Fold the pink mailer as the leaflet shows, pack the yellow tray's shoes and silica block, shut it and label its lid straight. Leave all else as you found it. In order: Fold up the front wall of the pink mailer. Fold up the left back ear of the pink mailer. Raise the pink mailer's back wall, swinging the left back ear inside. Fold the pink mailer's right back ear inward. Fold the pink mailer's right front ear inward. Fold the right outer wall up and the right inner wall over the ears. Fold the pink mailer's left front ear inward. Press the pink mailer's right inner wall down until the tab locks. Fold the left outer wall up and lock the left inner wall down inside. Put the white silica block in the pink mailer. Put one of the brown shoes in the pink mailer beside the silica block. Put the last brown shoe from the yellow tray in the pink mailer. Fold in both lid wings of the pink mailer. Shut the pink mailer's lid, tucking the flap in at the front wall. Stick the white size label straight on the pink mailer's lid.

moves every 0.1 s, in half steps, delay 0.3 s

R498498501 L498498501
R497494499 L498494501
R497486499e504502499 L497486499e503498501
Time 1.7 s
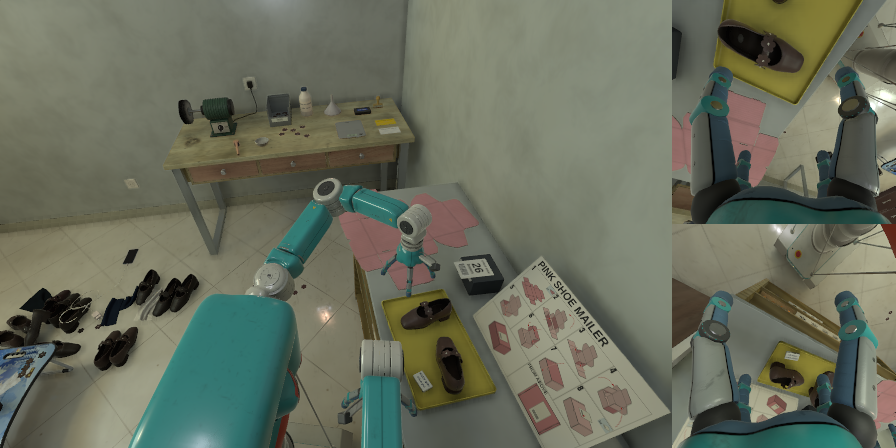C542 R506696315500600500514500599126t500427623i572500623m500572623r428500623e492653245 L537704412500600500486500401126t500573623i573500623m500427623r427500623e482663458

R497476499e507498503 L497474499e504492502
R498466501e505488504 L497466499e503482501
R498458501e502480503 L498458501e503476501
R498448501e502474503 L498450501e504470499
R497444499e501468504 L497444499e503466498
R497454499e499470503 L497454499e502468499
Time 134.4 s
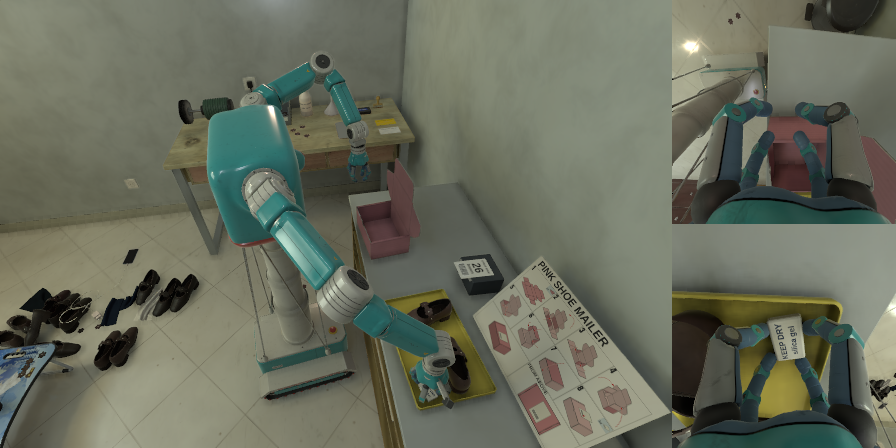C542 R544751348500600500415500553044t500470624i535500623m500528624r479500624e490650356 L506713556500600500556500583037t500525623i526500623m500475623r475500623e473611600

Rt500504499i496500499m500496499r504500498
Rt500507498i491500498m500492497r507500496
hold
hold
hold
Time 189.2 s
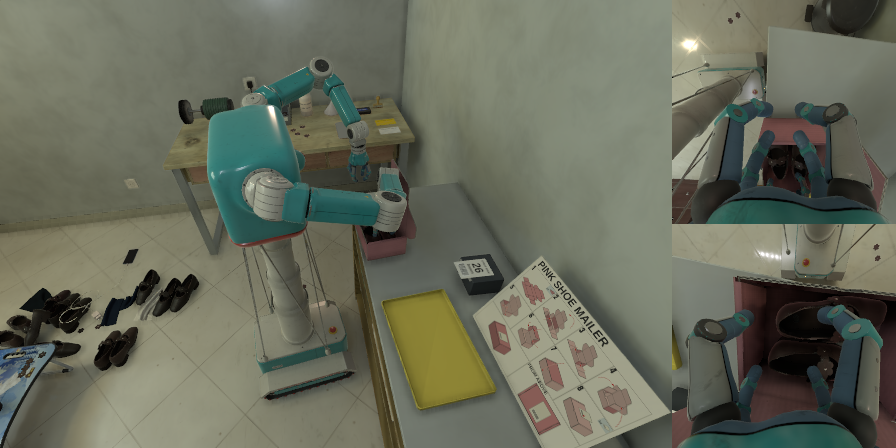C542 R525726489488598482546522586086t500451623i551500623m500550623r451500623e521655430 L507713556500600501554499584036t500525623i525500623m500475623r475500623e471618605

Ri499500500
hold
hold
R497498499
R497500499
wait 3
R499490496501494502500t500508500i492500500m500492500r509500500 Lt500495500i494500500m500505500r505500500
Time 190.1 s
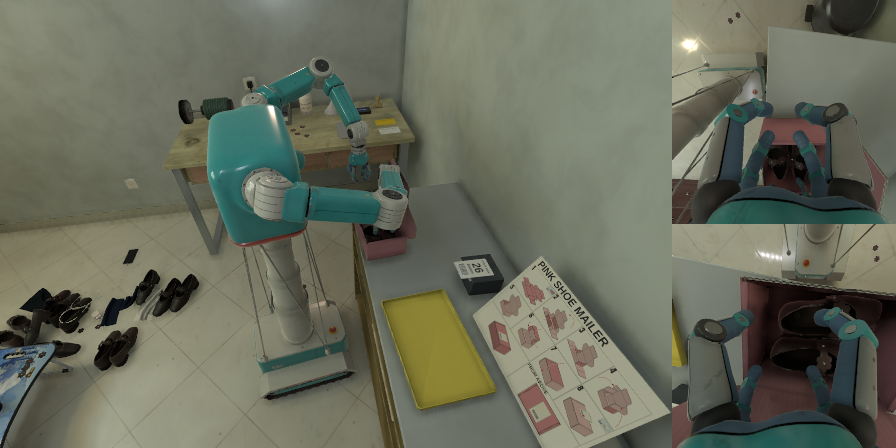C542 R525725489487598482546522586086t500451623i550500623m500550623r451500623e522654430 L507713556500600501554499584036t500525623i525500623m500475623r475500623e471618605

R501480490503484501500t500512500i488500500m500488500r512500500
R503472486504476499500i488500500m500488500r512500500 Lt500495500i494500500m500506500r505500500
R504468481504470499500t500512500i488500500m500488500r512500500 L499498496t500495500i494500500m500506500r506500500
R504464478506466501500t500512500i488500500m500488500r512500500 L500502478499500503500t500495500i494500500m500506500r506500500
R506462477506464501500t500512500i488500500m500488500r512500500 L503506457499502506500t500495500i494500500m500506500r506500500
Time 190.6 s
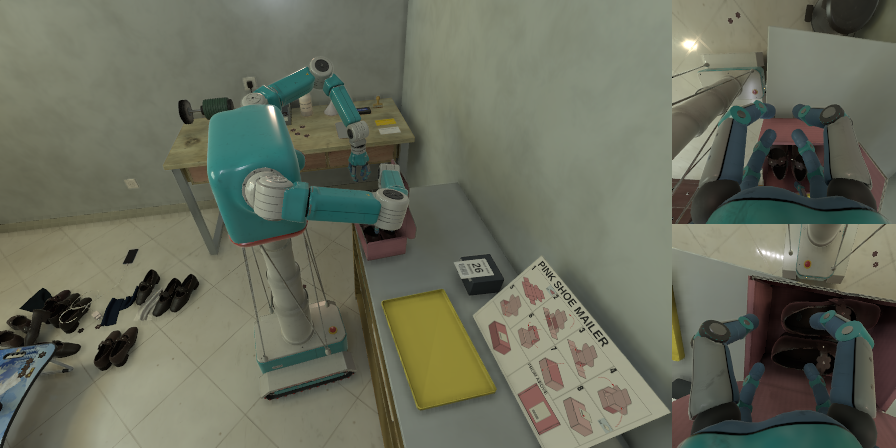C542 R526722487489598482537520591067t500460623i540500623m500541623r460500623e522652428 L507713556500600501554499584028t500521623i520500624m500479623r479500623e471618605

R506462477507464500500t500502499i496500499m500496499r504500499 L510510431498502508500t500495500i494500500m500506500r506500500
R506462477507464500500t500506498i490500497m500491497r509500497 L511514411498502511500t500495500i494500500m500506500r506500500
R506462477506464501500t500501500i498500500m500498500r501500500 L511518401496502512500t500495500i493500500m500506500r506500500e548532425
R504460478506464501500t500505499i495500499m500495499r505500499 L512518396496502512500t500495499i493500499m500506499r506500499e546532414
R506462479506464501500t500506499i492500498m500492498r507500498 L512522399497502514500t500495500i493500499m500506499r506500499
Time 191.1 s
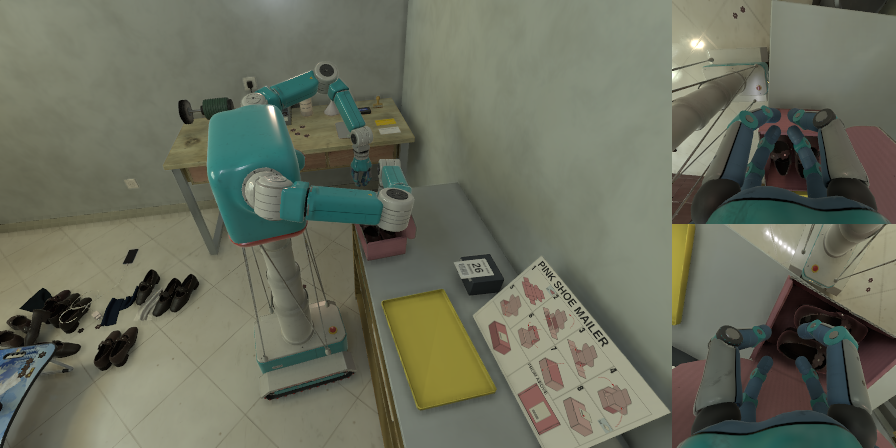C542 R527713482494599485505515599043t500472622i528500623m500528622r473500622e524646419 L509715543494600500555504583013t500513623i513500624m500487624r487500624e479623595

R506464477506464501500t500499500i500500501m500500501r499500500 L507530406499502513500t500495500i494500499m500506499r506500499
R507464478506464501500t500502500i496500499m500496499r503500499 L502548438t500495500m500506500r505500500
R509466482507464500500t500497502i504500502m500504502r496500502 L497564473498500501500t500494499r505500499
R513470484506464498500t500502500i497500499m500497499r502500500e499472477 L494566494t500494497i491500496m500508496r508500496
R516472485504464499500t500505498i492500497m500493497r507500498e498476475 L496558501t500494497i490500495m500509495r509500495
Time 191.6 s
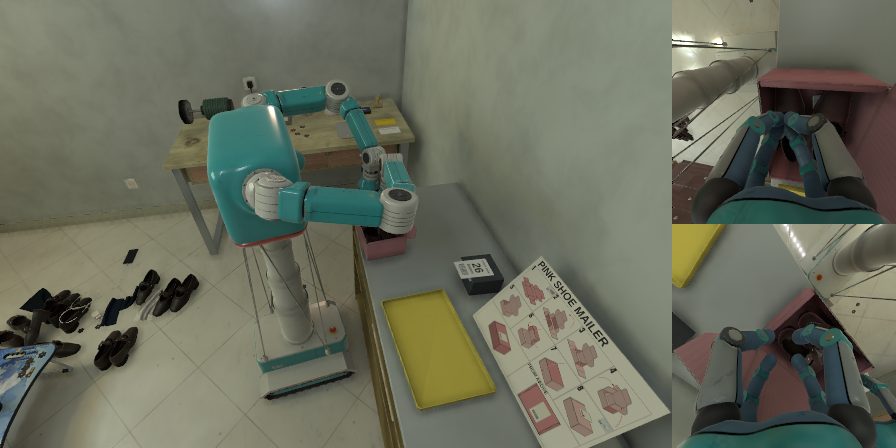C542 R530704476497599489472510596034t500476622i522500622m500523622r477500621e525640411 L511724519483599498555511582003t500508624i507500625m500492625r492500624e488634574

R524472482506464501500t500499500i502500501m500502501r499500501 L496546501t500494497m500509495
R533472478506464501500t500498501r497500502 L494540499t500494497
R543476481507464500500 L497528499
R549480484507464500500r497500501 L498518501
R553486486506464501500 L498514501e500508493
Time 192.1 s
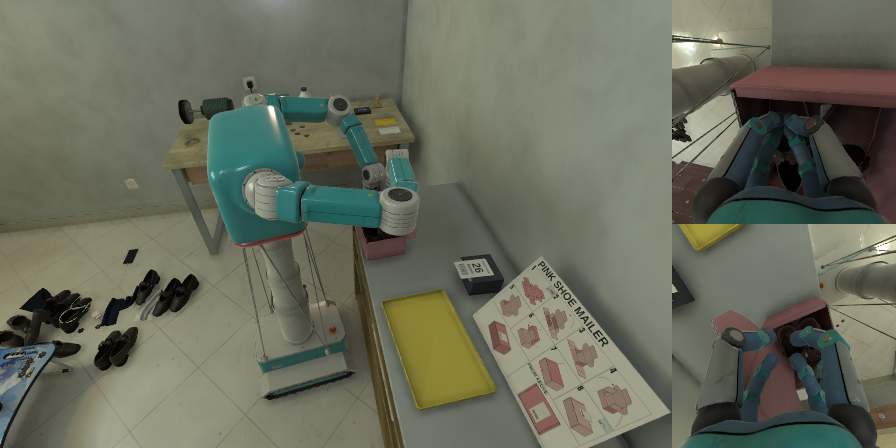C542 R536697471499600494442505581032t500477622i521500622m500522622r478500622e524634404 L510740518483598497555512582001t500507624i507500625m500493625r493500624e488646571

R550488488504466499500 L497514499e501506490
R541490492504472499500 Lr508500496
R532492493504480499500 L497508499i491500495
R517496496502490499500 Lm500507496r507500496
Lt500495497
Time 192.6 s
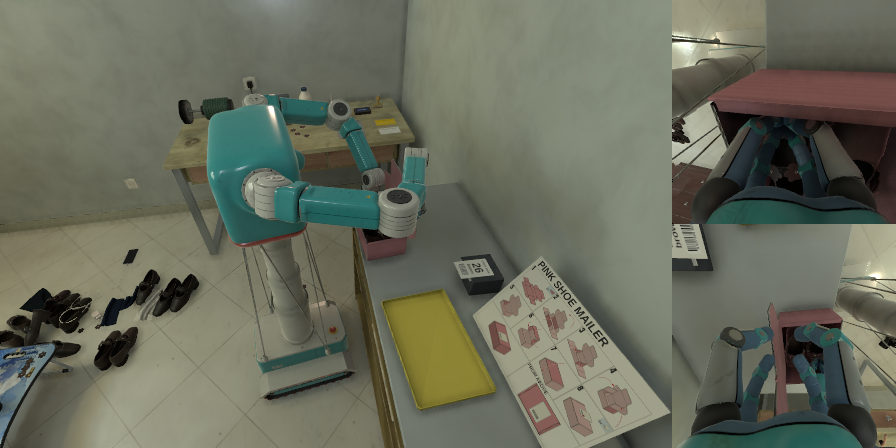C542 R549693468500600499420500560036t500475623i524500623m500525623r475500623e523633401 L510743518483599497555512582000t500507624i507500625m500494624r493500624e488647569

Li492500495
R497498499500500500500
hold
L498500501i492500496m500507496
L501500502t500495497
L506498501r506500496
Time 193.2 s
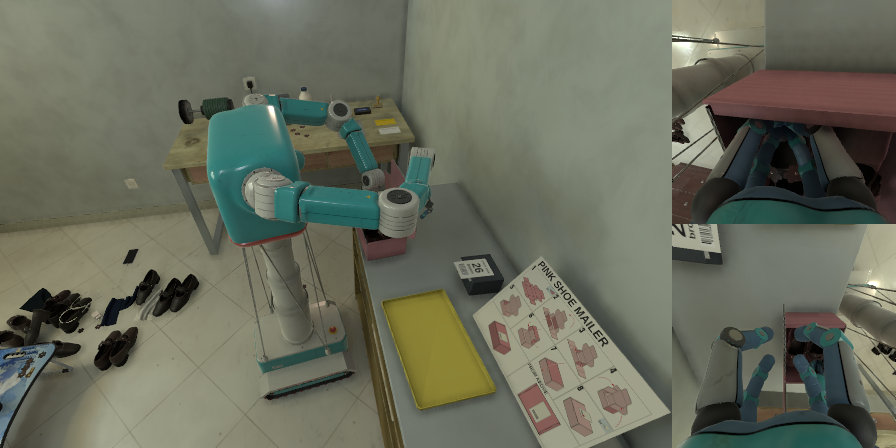C542 R551693467500600500417500556036t500475623i524500623m500525623r475500623e523633401 L510744518483599497555512582001t500507624i507500624m500493624r493500624e488648569

L507498500m500507496
L510498501i493500496
L510496501
L507496500
L504496499t500496497
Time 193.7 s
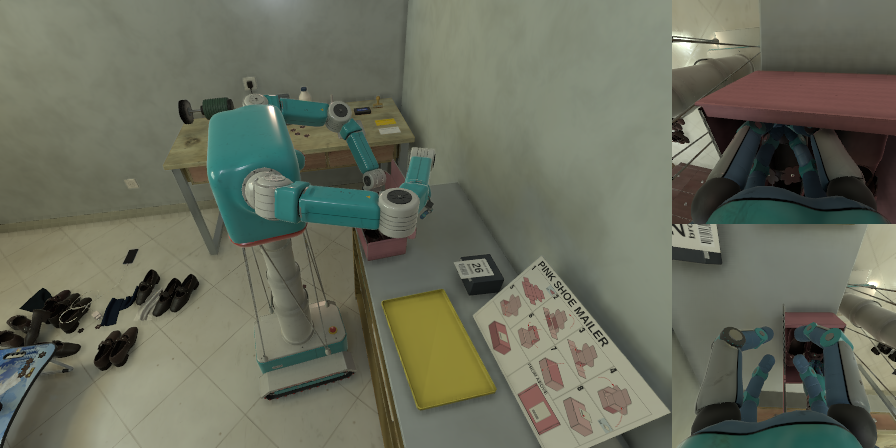C542 R551693467500600500417500556036t500475623i524500623m500525623r475500623e523633401 L512744518483599497555512582001t500507624i507500624m500493624r493500623e487649568

Lm500506496
Lr506500497
hold
Lm500506497
L500500500
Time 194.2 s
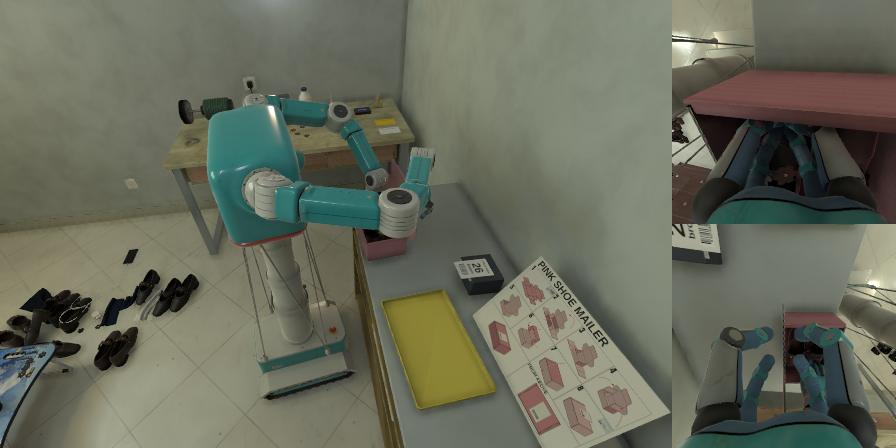C542 R551693467500600500417500556036t500475623i524500623m500525623r475500623e523633401 L513744518483599497555512582001t500507623i507500624m500493623r493500623e488649568

L503502501
L506502501
L506502501i494500496
L503500501
Lt500496498
hold
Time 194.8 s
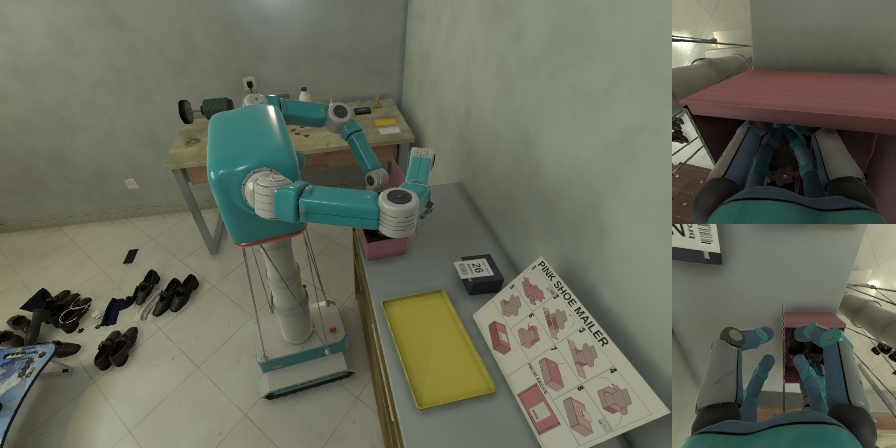C542 R551693467500600500417500556036t500475623i524500623m500525623r475500623e523633401 L514744518483599497555512582001t500507623i507500624m500493623r493500623e487650568

hold
hold
Li494500497
L497500499
Lm500505497
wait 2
L498486501r505500497
L498470501
L500454500
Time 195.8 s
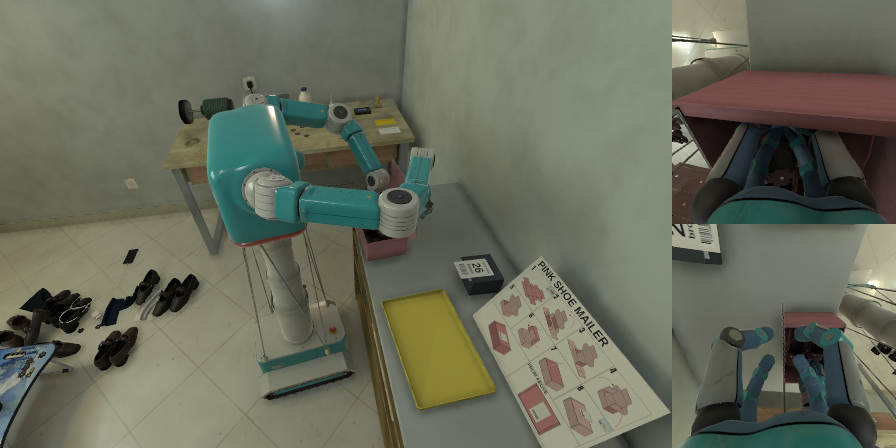C542 R551693467500600500417500556036t500475623i524500623m500525623r475500623e523633401 L515745518483599497555512582001t500507623i507500623m500493623r493500623e487650567

L499442498t500497498i495500497
L499426503t500502499i501500499m500499499r499500499e505446518
L500416507t500513500i513500500m500487500r488500500e503438522
L501418519501500494500t500519500i520500500m500480500r480500500e498436530
L503424529502500492500i519500500
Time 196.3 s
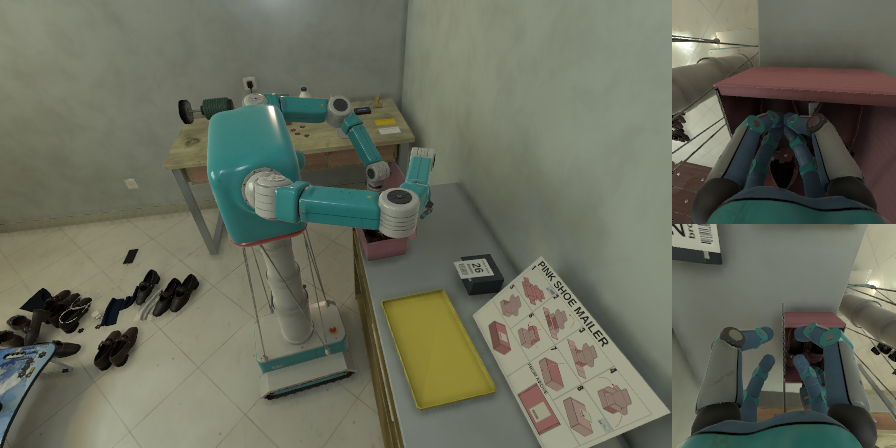C542 R551693467500600500417500556036t500475623i524500623m500525623r475500623e523633401 L515732519483599497555512582003t500508623i507500623m500492623r493500623e488641571

L504428536502500492500i512500500
L504430536501500494500t500503500m500495500r495500500
L505430537502500492500i501500500m500499500
L508430538502498492500t500499500m500501500e480448535
L515436541502498492500r501500500e479452530
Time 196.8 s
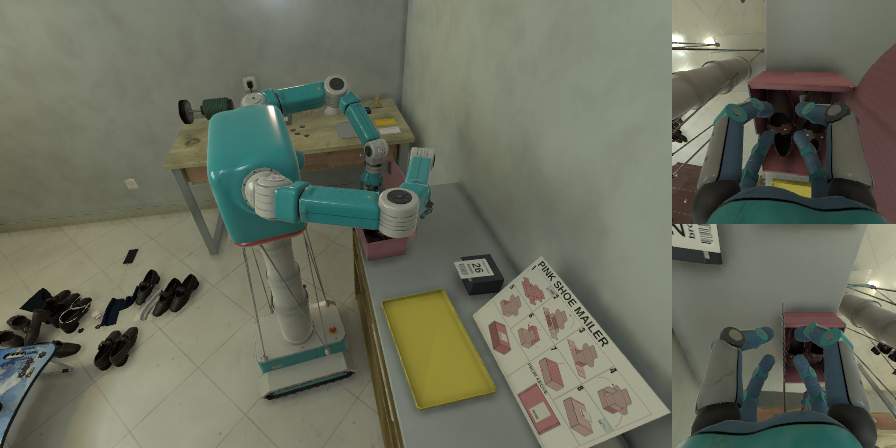C542 R551693467500600500417500556036t500475623i524500623m500525623r475500623e523633401 L516712527489599498556508583040t500527623i526500623m500473623r474500623e486625581

L524444544502500492500i499500500
L540454546503500493500t500499500m500501500
L549468545501500494500
L551478541501500494500i499500500m500501500
L545486532501500494500
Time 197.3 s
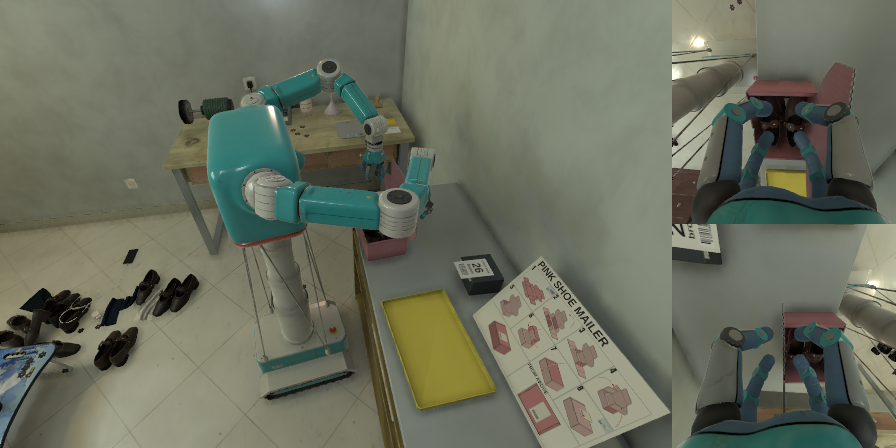C542 R551693467500600500417500556036t500475623i524500623m500525623r475500623e523633401 L523697538497600500555502583038t500526623i526500623m500474623r474500623e481615589

L535490525
L524492518501500497500
L511494509
hold
hold
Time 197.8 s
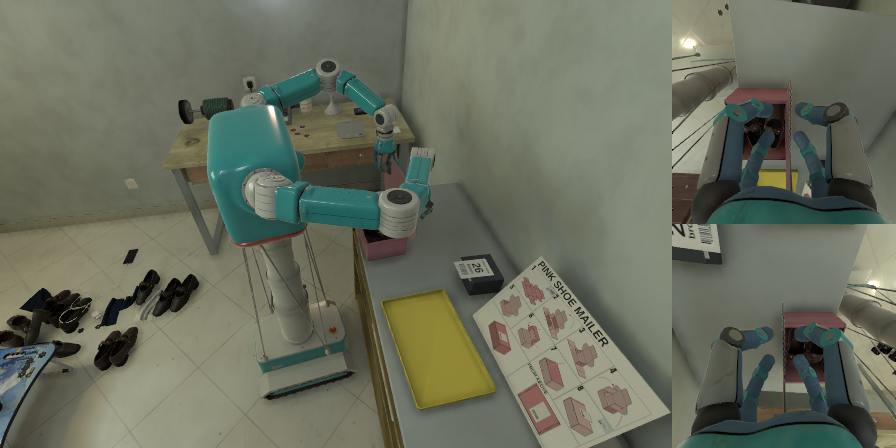C542 R551693467500600500417500556036t500475623i524500623m500525623r475500623e523633401 L534694546500600500556500583037t500525623i525500623m500475623r475500623e481616590

hold
L499498498
Rt500503500i497500500m500497500r503500500 Lt500497500i497500500m500503500r503500500
R497506499t500503499i495500498m500495498r505500498 L497506499t500498499i496500499m500504499r503500499e502498496
R497516499t500503500i497500500m500497500r503500500 L497514499t500494498i491500497m500509497r508500497
R497522499500498500500t500504500i495500500m500496500r504500500 L497520499t500496500i496500500m500504500r504500500
R497524499m500497501r503500501 L497524499i497500501r502500501
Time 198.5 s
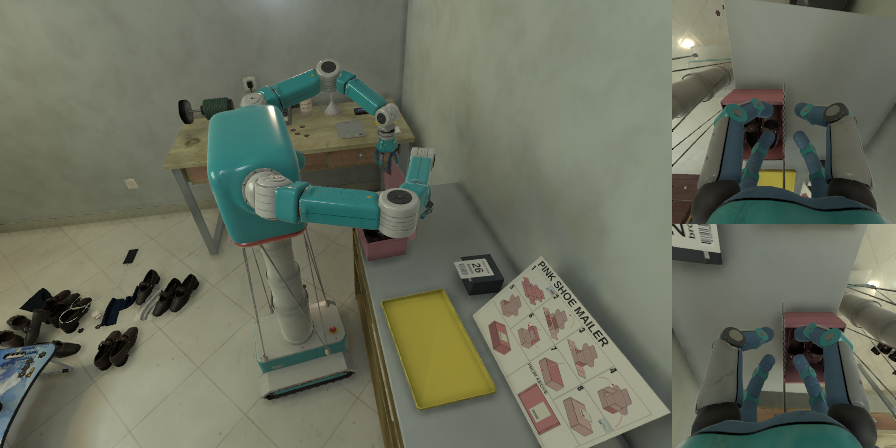C542 R551694467500600500417500556031t500478623i522500623m500522622r478500622e523633401 L534695547501600500556499583032t500523622i522500623m500477623r477500622e481616590

R496520501t500504500i496500500m500496500r504500500 L497522499i499500502m500501502r501500502
R497518499501500497500t500504500i496500500m500495500r504500500 L498518501t500497501i497500501m500503501r503500501
R497516499t500503499i495500498m500495498r505500498 L498516501t500496500r504500500
R497516499500500500500t500502500i498500500m500498500r502500500 L497516499t500499500i496500499m500503499r503500499
R497516499t500502499i496500498m500496498r504500498 L499516498t500495497i491500496m500509496r508500496
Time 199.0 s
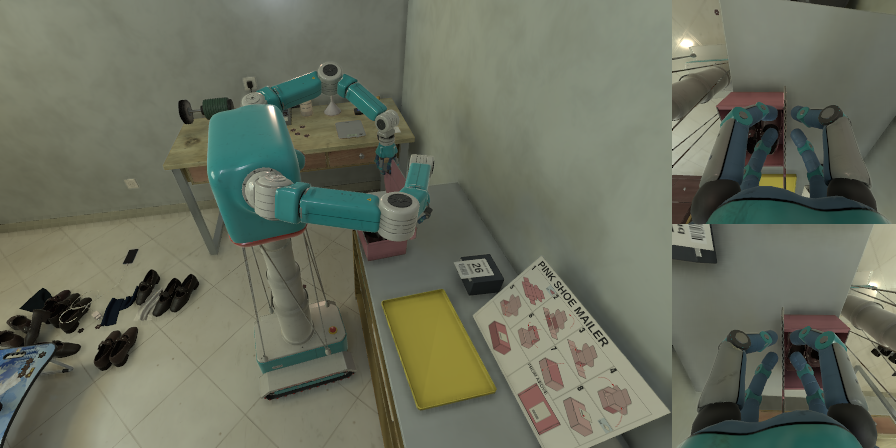C542 R551701467501600500417501555021t500483623i517500623m500517623r483500623e523637401 L534701547501600500556499583023t500518623i518500623m500482623r481500623e482619590

R499516498t500500501i501500501m500500501r500500501 L500514500t500499499i497500499m500503499r502500499
Rt500502499i497500499m500497499r503500499 L497508499t500496499i494500498m500506498r506500498
Rt500499501i502500501m500502501r498500501 Lt500494498i492500496m500508496r508500497
Rm500501501r499500501 Lt500493497i491500495m500509495r509500496
Rt500503501i498500501m500498501r502500501 Lt500497499i496500498m500504498r504500498
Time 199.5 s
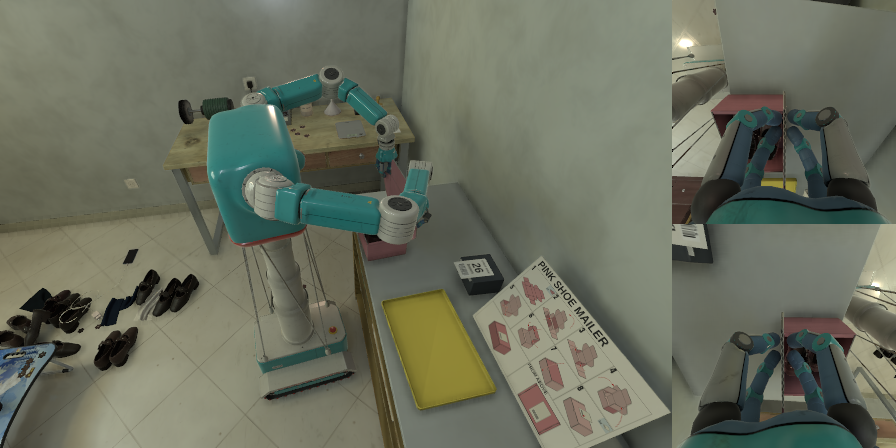C542 R551705467500600500417500555017t500485623i514500622m500515622r485500622e523639402 L534705547501600500556499583014t500515622i512500621m500488621r486500621e482622589

Rt500505500i497500501m500496501r504500501 Lt500496499i494500497m500506498r507500497
Ri496500500m500495500r505500500
Rt500506500i495500500m500495500r505500500 Lt500496498i493500497m500506497
Rt500505500i495500500m500494500r506500500
Rt500505500i495500500m500494500r506500500
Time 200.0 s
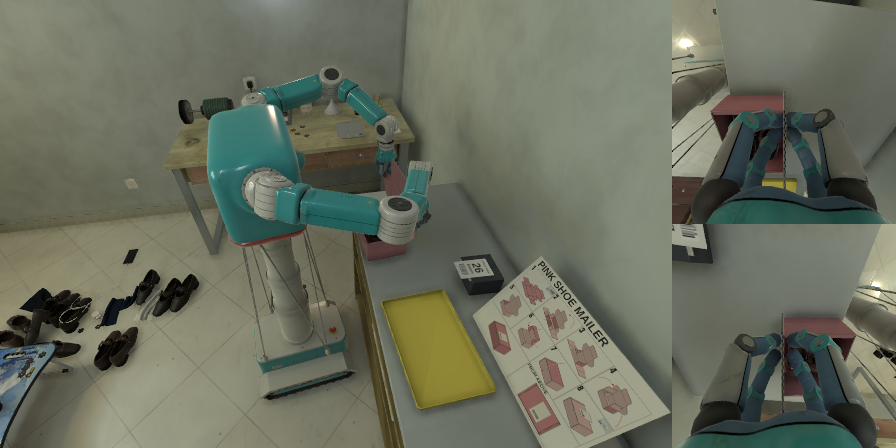C542 R551704467501600500417500555011t500488623i513500623m500512624r488500624e523639402 L534705547501600500556499583005t500510621i508500620m500492620r490500620e482622589

Rt500502498i497500498m500497498r503500498 Li493500496
Rt500505496i492500495m500492495r508500495
Rt500509494i488500492m500488492r512500492 Lr507500496
R498498501t500510494i487500492m500486491r514500491
Rt500509495m500487492r513500492 L497496499500498500500
R493496500500508500500m500488493 L494496499500492500500m500506497
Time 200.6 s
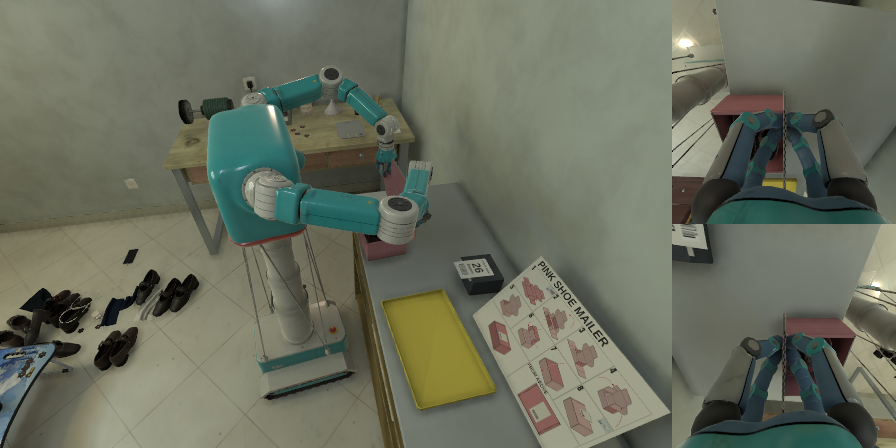C542 R551704467500600500417500555004t500491623i509500623m500509623r491500623e523639402 L534705547501600500556499583005t500510621i508500620m500492620r490500620e482622589

R490496499500516500500r512500493 L491498497500484500500
R484498498502526499500 L487498494499474498500
R480498499502534499500 L483498492499466498500e499484498
R478496500502538499500 L480496492500462500500e499486498
R479496502500540500500 L481496489500462500500r506500497e499490498
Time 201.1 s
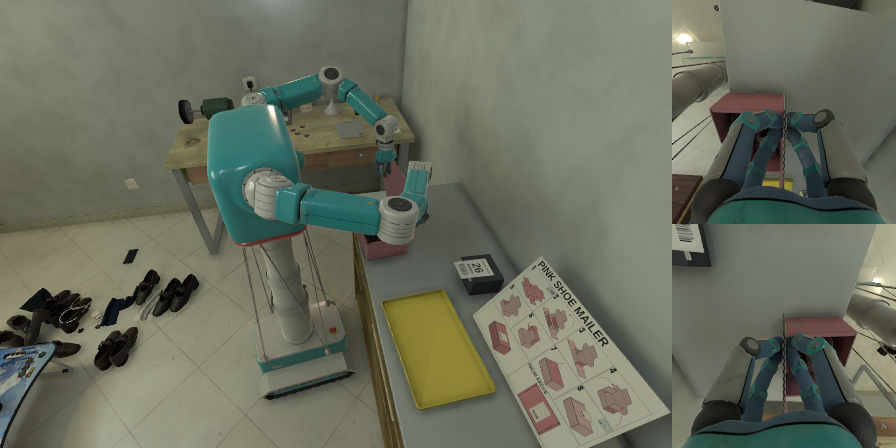C542 R550705467501600500421501561003t500492623i509500622m500508623r492500623e523639401 L533705546501600500548499588005t500510621i508500620m500492620r490500620e482622590

R481496503500540500500e499496498 L482498488499462498500i494500497e497490499
R479496504502538499500e500498500 L482498488499462498500
R478496507502538499500e500500500 L482496488499460498500
R480498506502540499500e500502500 L483498485499460498500
R481498508502540499500i489500494 L485498484499460498500
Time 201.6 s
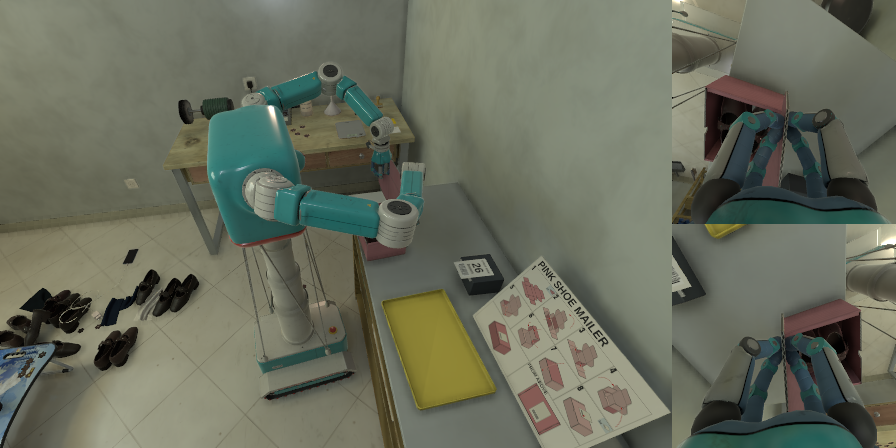C542 R545705467502600500448501585003t500492623i508500622m500508623r492500623e522639399 L529705544502600501515499599006t500511621i507500620m500492620r491500620e482618589

R481496508502540499500 L487498484497462499500
R479498509500540500500 L486498483497462499500
R481498510500540500500 L486498483499460498500
R483498511503538501500 L487500484500460500500
R483498511503540501500 L489500483498462501500
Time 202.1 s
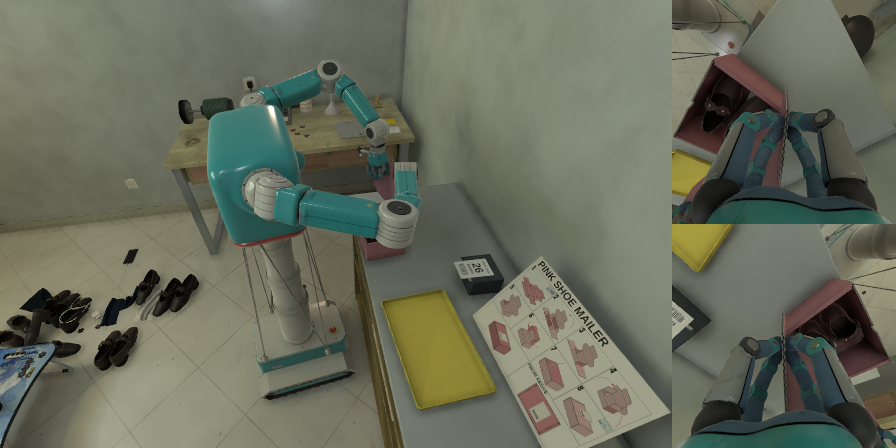C542 R540705469503600501481500598003t500492623i508500622m500508623r492500623e522640400 L525705541503600501480500598006t500511621i507500620m500492620r490500620e482616588

R483498511502540499500 L491500482497462499500e506492484
R486498512502540499500 L492498484499460498500
R487498513502540499500 L493498483499460498500
R487498513502540499500 L493500483499462498500
R487498513502538499500 L493500483499462498500
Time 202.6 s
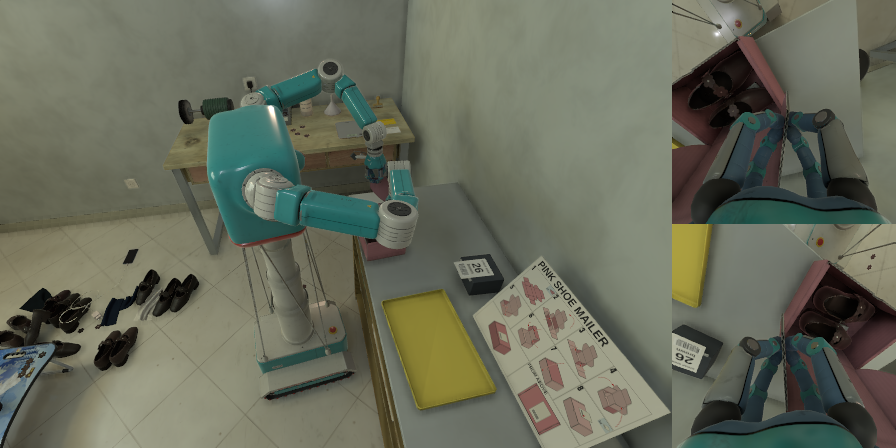C542 R536705472504600501517499598003t500492623i508500622m500508623r492500623e523642401 L523705537504600501446501584006t500511621i507500620m500492620r491500620e483614585

R490498514503538501500 L496500483497460499500
R490498514503540501500 L498498482497460499500
R489498517502540499500i490499494m500487492r511499493 L498500482499460498500
R491498516502540499500 L499500484499460498500e506492479
R490500514502538499500 L497502485498462497500
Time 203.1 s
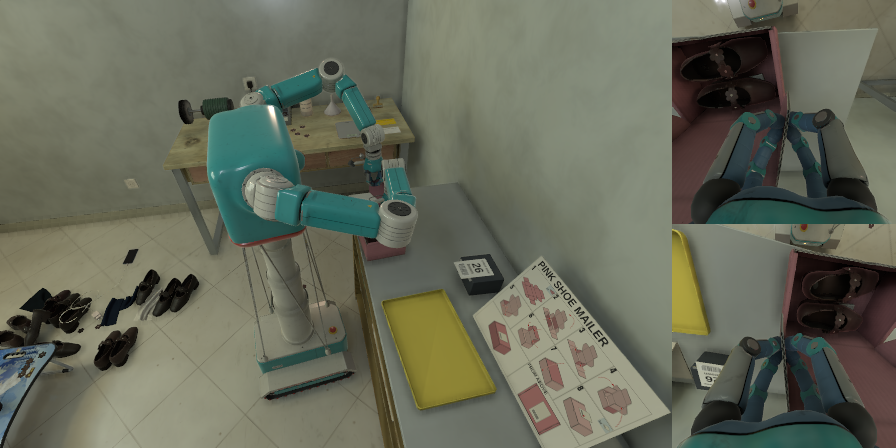C542 R533705476505600502554496584004t500492623i508500622m500509623r492500622e523644404 L521706531504600501418503557006t500511621i507500620m500492620r491500620e484613582

R485506510504532492500 L488508486499470488500i496500498m500507496r505500498
R477512505505522482500i490499495r511499494 L478516488502480482500
R469520497507512471500e496510491 L470524491506488472500
R464528493508504466500 L464532493508494466500
R463534491507502464500 L462538497507498464500
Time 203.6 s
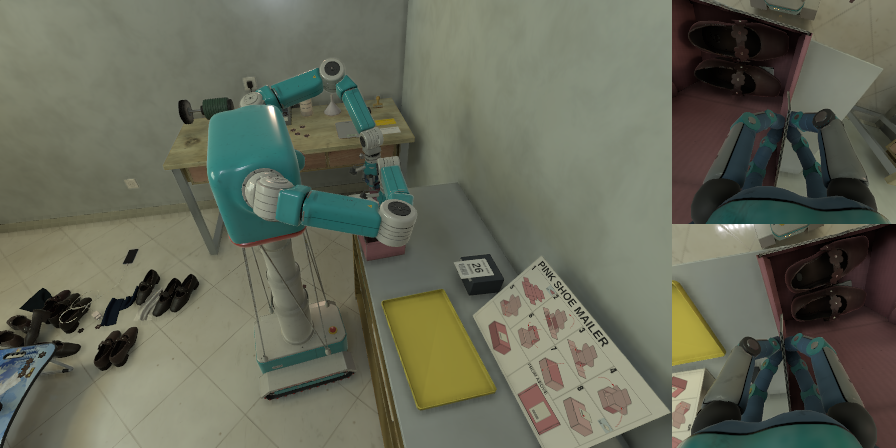C542 R531707479510599502575491565004t500492623i508500622m500509623r492500622e523647407 L520707527510599502406509533007t500512621i507500620m500491620r491500620e485610577

R467538493506502462500 L465542497506500462500
R471542495508502461500i490499494r510499494 L467544498508500461500
R474542493507500464500 L472544497509500463500
R480536492501492468500 L480538499512508471500
R486528493494484473500i490499495r510499495 L485530503516516477500
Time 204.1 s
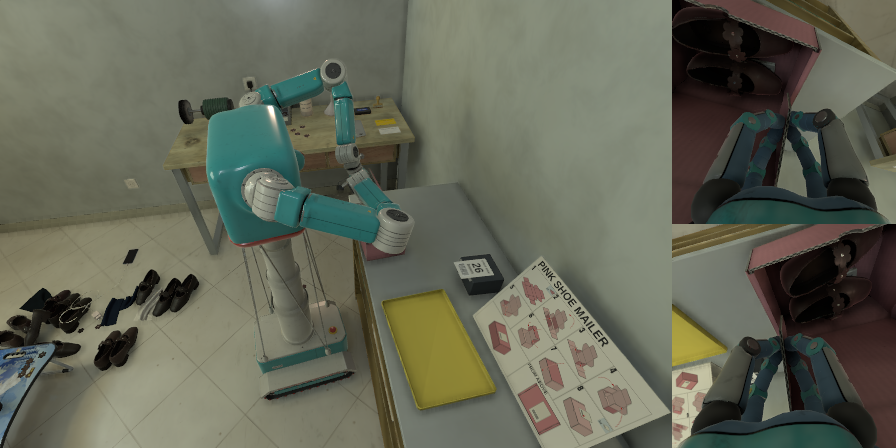C542 R522715478542590508569462562004t500492623i508500622m500509623r492500622e521656407 L512716526542590508413537532007t500512621i507500620m500491620r491500620e488614569

R490522492487478477500 L487524506521522484500
R494518492485476481500 L489518505521524488500
R496512493486480486500i490499494r511499494 L492514503519520492500
R497508495489486491500i490499494r511499494 L494510502514514496500
R499504498495492496500i490499494r511499494e503494508 L497504502508508497500e501502483
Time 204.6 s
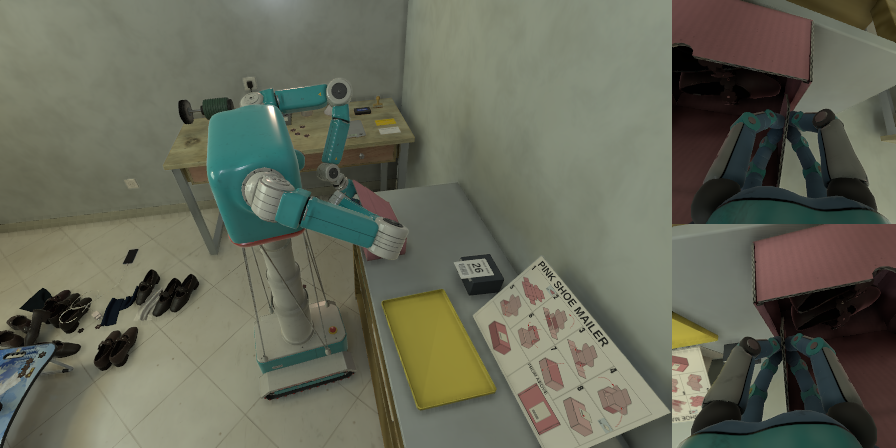C542 R519723476563577512548449571004t500492623i508500623m500508622r492500622e519662410 L508724526563577513428550548006t500512621i507500620m500492620r491500620e491625560

Rt500509495i490499494m500488493r511499494 Lt500495497r505500497
Ri490499494r511499494
Ri490499494r511499494
R498500501500500500500i490499494r511499494
Ri490498494r511498494 L499500498
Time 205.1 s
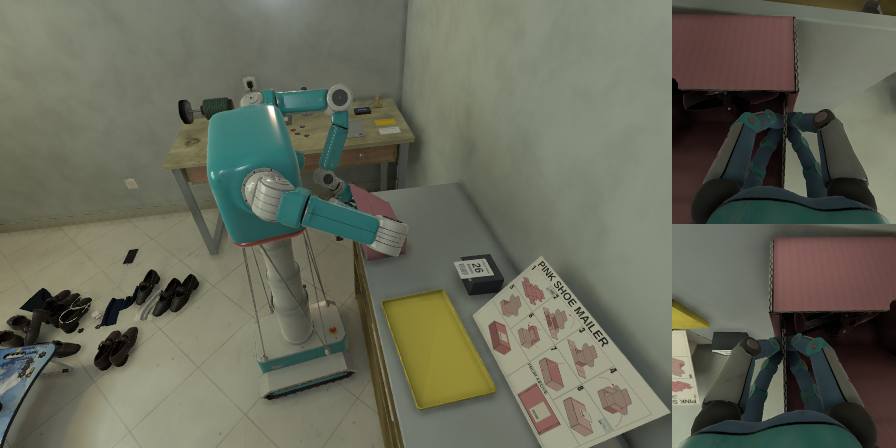C542 R519725475566574513538451578003t500492623i508500622m500508622r492500623e519661411 L508726527567574513435548559005t500511621i507500620m500492620r491500620e491627557

R497500499i490498494r511498494e497496502 Le500502500
Ri489498494m500488494r511498494e494490502 Le501498497
Ri490498494r511498494e492486503 Le499498496
Ri490498494r511498494e492486503 Le499498496
Ri490498494r511498494e489486502 Le498498497
Ri489498494r511498494e489484502 Le498496497
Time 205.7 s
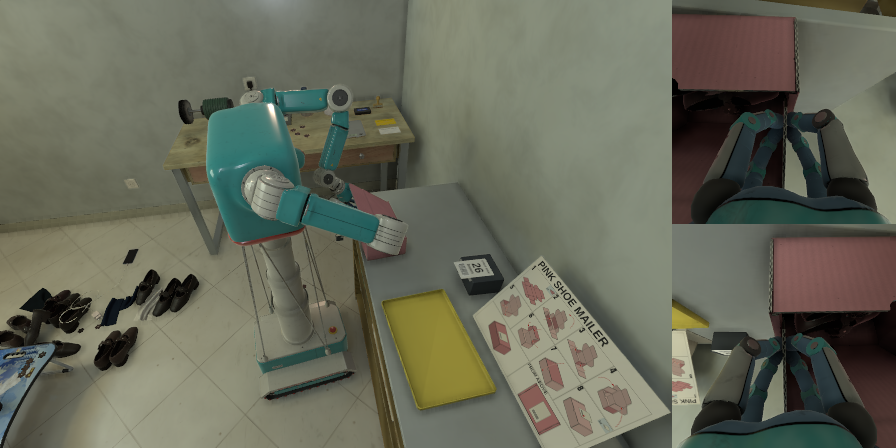C542 R519725475567573513538451579003t500492623i508500622m500508622r492500623e518659412 L508726527566574513435548559005t500511621i507500620m500492619r491500620e491626556

Ri489498494r511498494e491484504 Li495500497e498496497
R498498501i489498494r511498494e492486503 Lm500506497e498498497
Ri489498494r511498494e494490502 L498496501e497496499
Ri489498494r511498494
Ri489498494r511498494
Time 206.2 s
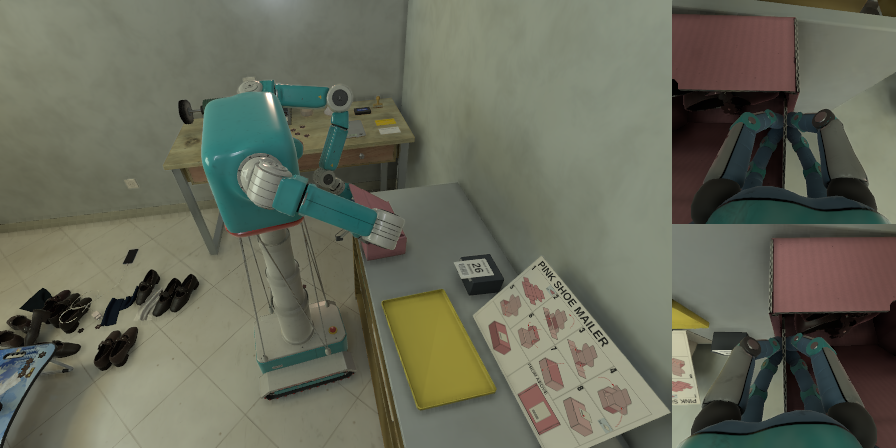C542 R518725475567573513538451579003t500492623i508500622m500508622r492500623e516655413 L508726527566574513435548559005t500511621i507500620m500492619r490500620e490626555

Ri489498494r511498494 L499498498
Ri489498494r511498494
Ri489498494r511498494
Ri489498494r511498494
Ri489498494r511498494 Lt500497498i497500498m500504498r504500498
Ri489498494r511498494 Lt500499500i499500500m500501500r501500500
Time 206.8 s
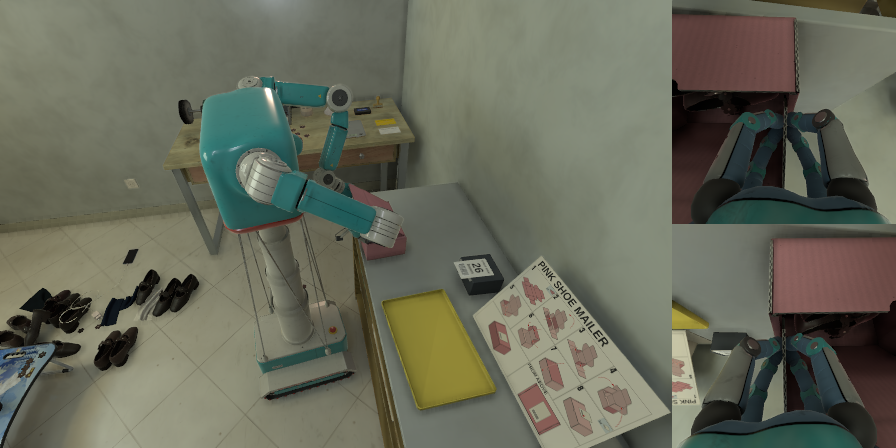C542 R518725475566574513538451579003t500492623i508500622m500508622r492500623e516655413 L507726527566574513435548559005t500511621i508500620m500492620r490500620e490625555

Ri489498494r511498494 Lt500501500i501500500m500499500r499500500
Rt500510495i489498494r511498494 Lt500502500i502500500m500497500r498500500
Ri489498494r511498494 Lt500504500i504500500m500496500r496500500
Ri489498494r511498494 Lt500506500i508500501m500493501r494500501
Ri489498494r511498494 Lt500511501i513500502m500489502r488500502
Ri489498494r511498494 Lt500508501m500490502r488500502
Ri489498494r511498494 Lt500505502i508500502m500492503r492500502
Rt500510494i489498494r511498494 Lt500502501i505500501m500495502
Ri489498494r511498494 L494494499t500507501i509500501m500491501r493500501
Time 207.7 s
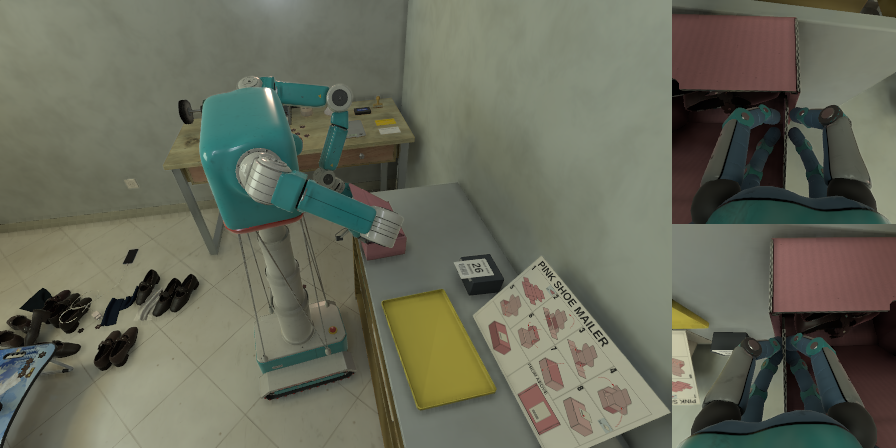C542 R518725475566574513538451579003t500492623i508500623m500508622r492500623e516654413 L507726527566574513435548559026t500522622i519500622m500482621r480500622e490625555

Ri489498494r511498494 L478482496e499502513
Ri489498494r511498494 L460470493e499502524
Ri489498494r511498494 L448462494
Ri489498494m500489494r511498494 L450462497503504501500
Ri489498494r511498494 L468474499512514499500
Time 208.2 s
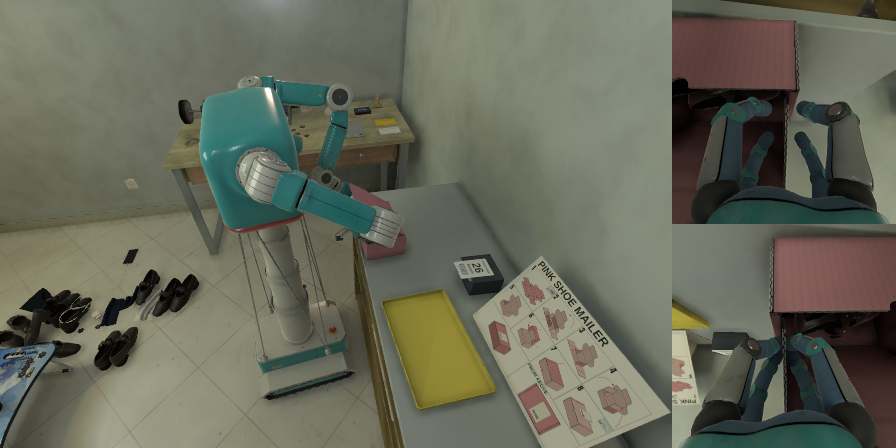C542 R518725475566574513538451579003t500492623i508500623m500508622r492500623e516654413 L502722526566574513435548559044t500529623i529500623m500472623r471500623e490626557

Ri489498494r511498494 L484488506519522499500
Ri489498494r510498494 L492494510522528497500
Ri489498494r510498494 L495496511522530497500e502484470
Ri489498494r510498494 L495496511523530499500
Ri489498494r510498495 L495494511525530498500
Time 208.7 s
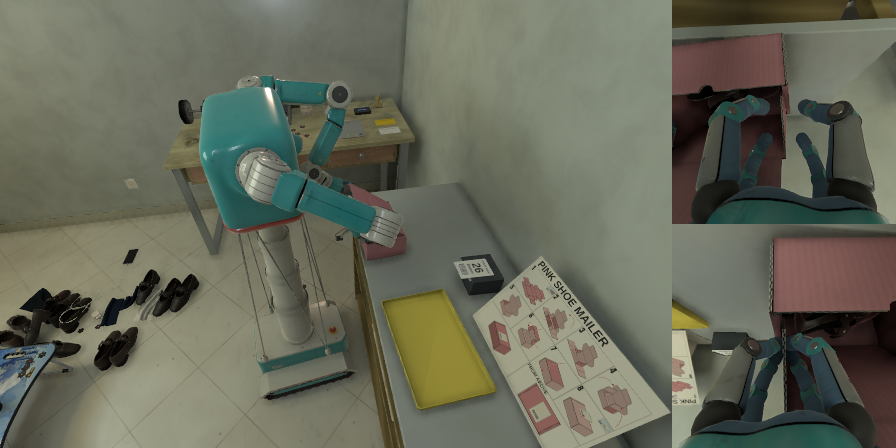C542 R518725475566574513538451579003t500492623i508500623m500508622r492500623e516654413 L496717527569572512445541573045t500529623i530500623m500471623r470500623e490622554

Ri489498494r510498495 L494496513525530498500e499496484
Ri489498494r510498495 L496496515523530499500e499506510
Ri489498493r510498494 L494496513523528499500e501512531
Ri489498493r510498494 L494494513525530498500e500512533
Ri489498493r510498494 L496494512525530498500e499510532
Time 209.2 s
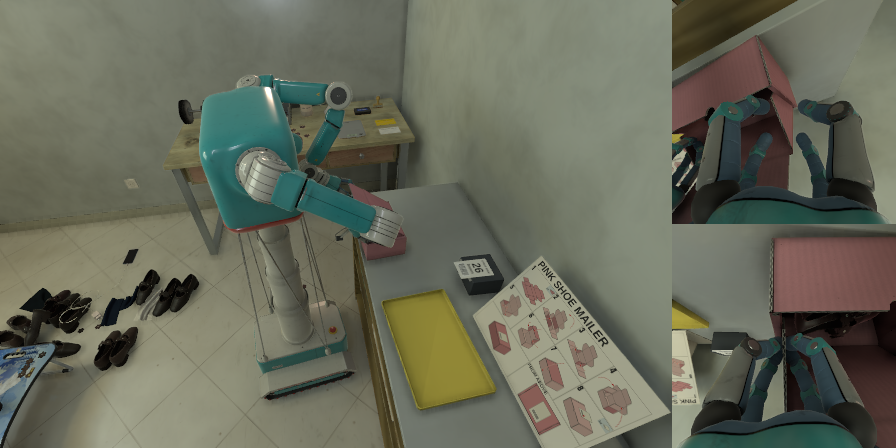C542 R518725475566574513538451579003t500492623i508500623m500508622r492500623e516654413 L495717530572569507469523592045t500529623i530500623m500471623r470500623e491620550

Ri489498494r510498495 L494496513523530499500e499510534
Ri489498494r510498495 L496496512522530497500e498510537
Ri489498494r510498495 L496494512522530497500e497508535
Ri489498494r510498495 L496494512525530498500e498504533
Ri489498494r510498495 L496494512525530498500e496504534
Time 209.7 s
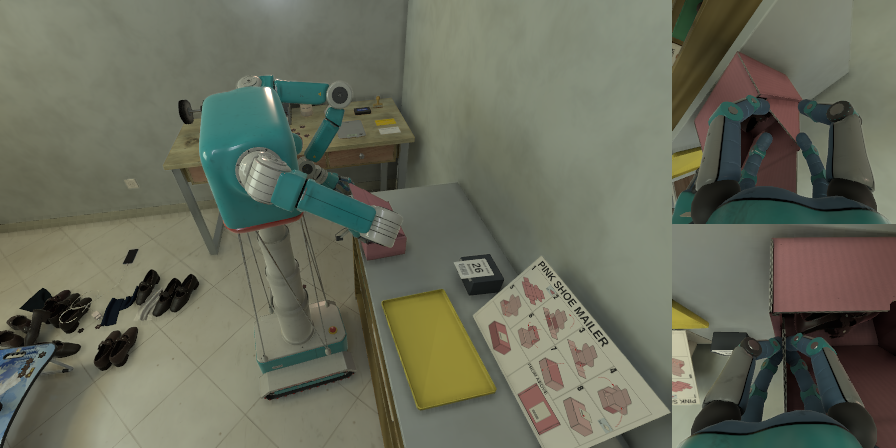C542 R518725475566574513538451579003t500492623i508500622m500508622r492500622e516654413 L494716533575567502496501600045t500529623i530500623m500471623r470500623e490623559

Ri489498494r510498495 L497492509523530499500e494502535
Ri489498494r510498495 L497492509523530499500e492504539
Ri489498494r510498494 L497492509523530499500e493500536
Ri489498494r510498494 L498492508522530497500e493498533
Ri489498493r510497494 L497492507524530496500e494498530
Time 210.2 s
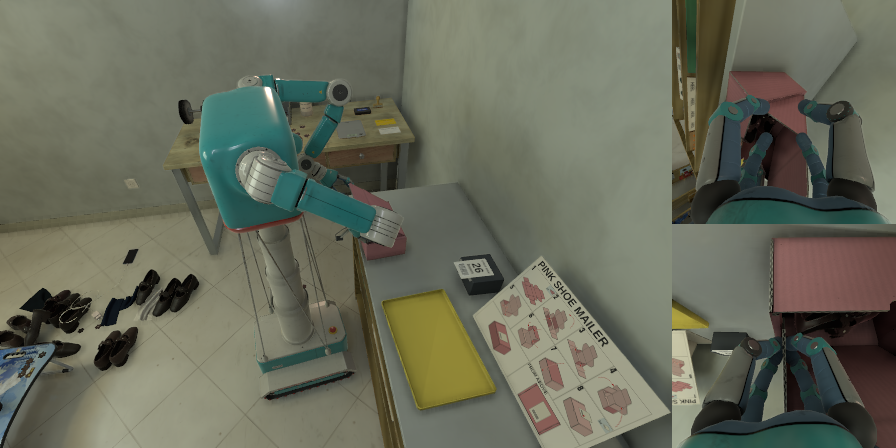C542 R518725475566574513538451579003t500492623i508500622m500508622r492500623e516654413 L493715536575566496524479595045t500529623i530500623m500471623r470500623e489624569

Ri489498494r510497495 L497486507521530496500e493492536
Ri489498494r510497495 L501470509509530492500e485484550
Ri489498494r510497495 L506452508497528485500e483470562
Ri489498494r510497495 L509436499488526482500e474468570
Ri489497493r510497494 L514436474483526482500e469480569
